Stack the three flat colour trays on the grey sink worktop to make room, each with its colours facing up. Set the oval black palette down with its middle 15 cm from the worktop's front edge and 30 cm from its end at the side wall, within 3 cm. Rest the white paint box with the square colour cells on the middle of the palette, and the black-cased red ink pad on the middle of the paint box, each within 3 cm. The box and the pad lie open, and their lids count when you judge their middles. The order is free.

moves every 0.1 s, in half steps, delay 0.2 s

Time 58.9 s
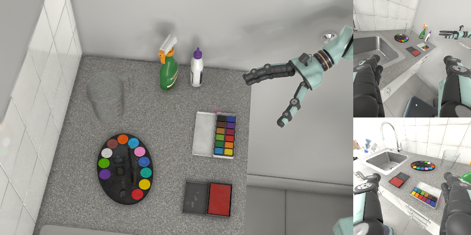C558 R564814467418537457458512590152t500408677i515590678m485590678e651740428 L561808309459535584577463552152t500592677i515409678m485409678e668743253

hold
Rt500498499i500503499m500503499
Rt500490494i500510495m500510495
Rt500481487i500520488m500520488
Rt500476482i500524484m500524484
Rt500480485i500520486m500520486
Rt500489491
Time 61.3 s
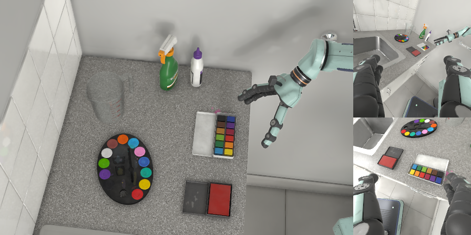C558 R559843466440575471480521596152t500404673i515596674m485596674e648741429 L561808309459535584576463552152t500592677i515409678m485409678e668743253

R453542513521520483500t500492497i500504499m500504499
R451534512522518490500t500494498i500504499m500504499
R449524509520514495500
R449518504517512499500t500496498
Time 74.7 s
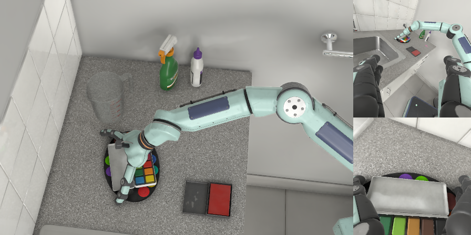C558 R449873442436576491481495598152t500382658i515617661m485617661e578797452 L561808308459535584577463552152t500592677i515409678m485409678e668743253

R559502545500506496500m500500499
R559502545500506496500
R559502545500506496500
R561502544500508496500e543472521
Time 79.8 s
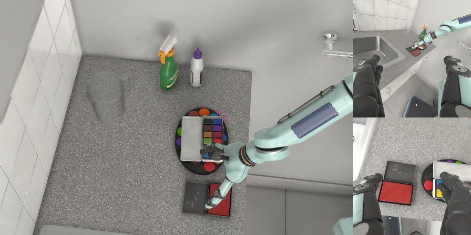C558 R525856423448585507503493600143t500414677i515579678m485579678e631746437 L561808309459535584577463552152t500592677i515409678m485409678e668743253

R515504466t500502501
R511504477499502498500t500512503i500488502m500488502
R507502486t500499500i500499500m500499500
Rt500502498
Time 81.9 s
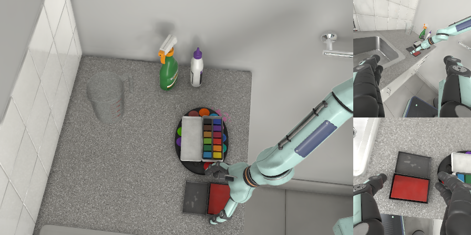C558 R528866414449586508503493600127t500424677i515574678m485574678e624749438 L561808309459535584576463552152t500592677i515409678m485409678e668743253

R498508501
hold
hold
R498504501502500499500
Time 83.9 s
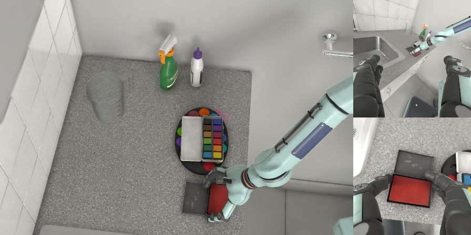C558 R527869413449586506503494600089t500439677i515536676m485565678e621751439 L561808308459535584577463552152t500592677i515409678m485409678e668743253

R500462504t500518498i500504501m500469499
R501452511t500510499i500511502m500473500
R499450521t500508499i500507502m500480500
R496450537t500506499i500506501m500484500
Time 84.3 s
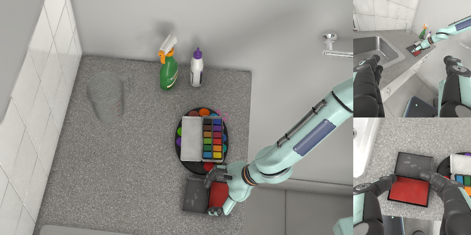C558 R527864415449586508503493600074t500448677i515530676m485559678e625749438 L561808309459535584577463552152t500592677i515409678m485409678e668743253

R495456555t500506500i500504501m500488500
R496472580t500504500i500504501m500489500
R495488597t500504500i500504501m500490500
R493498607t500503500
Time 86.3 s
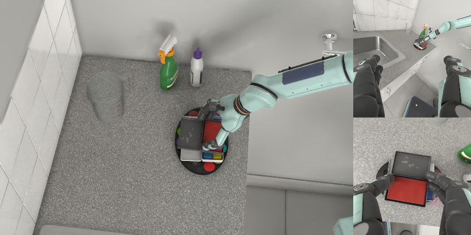C558 R523855465449586508503493600083t500443677i515543678m485554679e633749443 L561808309459535584577463552152t500592677i515409678m485409678e668743253

R500508509493500494500
R500512509490500494500
R500512509491500495500
R500510509494500496500e496512520
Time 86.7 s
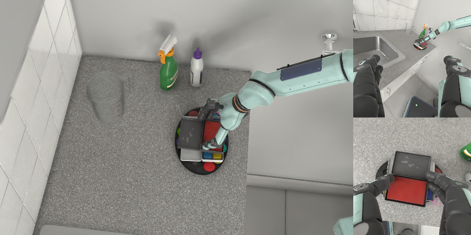C558 R524857466451587504503497600083t500443677i515543678m485554679e632750445 L561808309459535584577463552152t500592677i515409678m485409678e668743253

R500506504494500496500
R500504504
R499504503497500499500
R501502502497500499500
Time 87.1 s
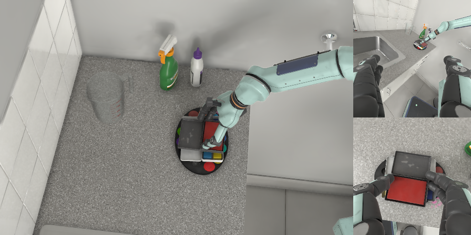C558 R523859468454589500503502600083t500443677i515543678m485554679e630752448 L561808309459535584577463552152t500592677i515409678m485409678e668743253

R501500502
hold
hold
R500500500t500503500m500495500
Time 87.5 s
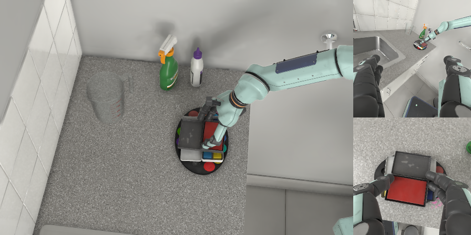C558 R523859468454589498503503600083t500443677i515543678m485554679e630753449 L561808309459535584577463552152t500592677i515409678m485409678e668743253

Rt500501500m500498500
Rt500499500m500501500
Ri500501500
Rt500499500i500502500m500501500
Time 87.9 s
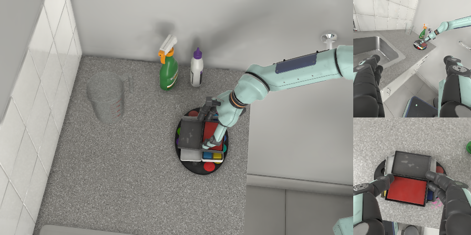C558 R523860468454589498503503600084t500443677i515543678m485554679e630753449 L561808309459535584577463552152t500592677i515409678m485409678e668743253

Rt500496500i500507500m500504500
Rt500493500i500513500m500507500
Rt500490500i500518500m500510500
Rt500489500i500518500m500511500
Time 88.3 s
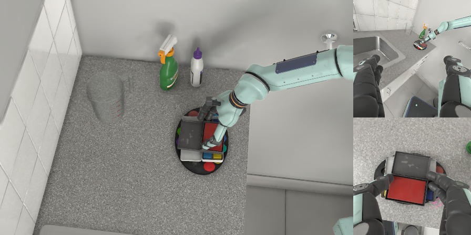C558 R523859468454589498503503600089t500440677i515547678m485556679e630753449 L561808309459535584577463552152t500592677i515409678m485409678e668743253

Rt500488500i500516500m500512500
Ri500511500
Rt500496500
Rt500500499m500501500
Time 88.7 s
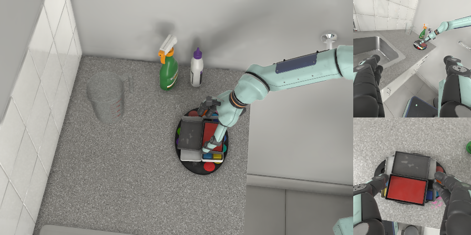C558 R523859468454589498503503600119t500427677i515567678m485569679e630753449 L561808309459535584577463552152t500592677i515409678m485409678e668743253

Rt500502500m500500499
R500498500
R500494500t500501500
R500486500
R502472499
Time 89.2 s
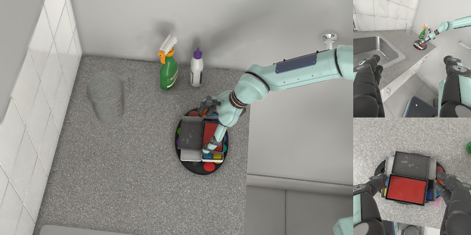C558 R523859468454589498503503600122t500426677i515571678m485571678e630753449 L561808309459535584577463552152t500592677i515409678m485409678e668743253

R502458499
R506442499
R510430498
R512424497
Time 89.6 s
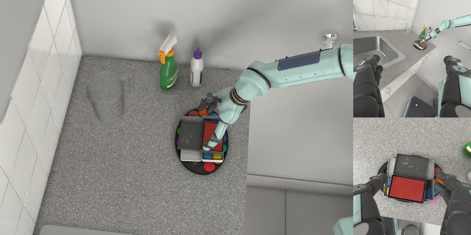C558 R524854468454589499503503600122t500427677i515571678m485572678e632751447 L561808309459535584577463552152t500592677i515409678m485409678e668743253

R514426498
R514436498
R513452498
R509468500
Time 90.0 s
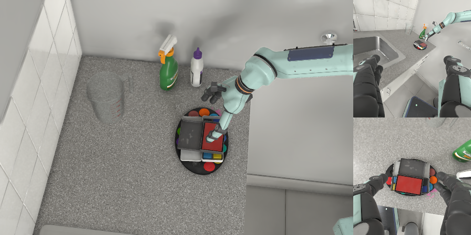C558 R526839468454589499503503600122t500427677i515571678m485572678e637747441 L561808309459535584577463552152t500592677i515409678m485409678e668743253

R506480499
hold
hold
hold
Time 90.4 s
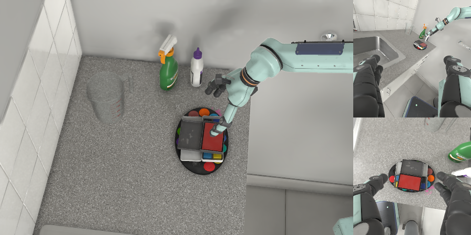C558 R528831467454589499503503600122t500427677i515571678m485572678e640745437 L561808309459535584577463552152t500592677i515409678m485409678e668743253

hold
hold
hold
hold
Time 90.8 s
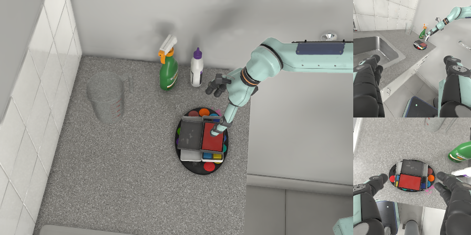C558 R528831467454589498503503600122t500427677i515571678m485572678e640745437 L561808309459535584577463552152t500592677i515409678m485409678e668743253

hold
hold
hold
hold
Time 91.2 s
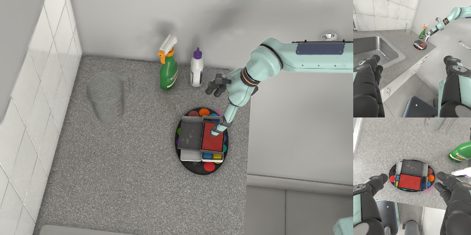C558 R528831467454589498503503600122t500427677i515571678m485572678e640745437 L561808309459535584577463552152t500592677i515409678m485409678e668743253

done
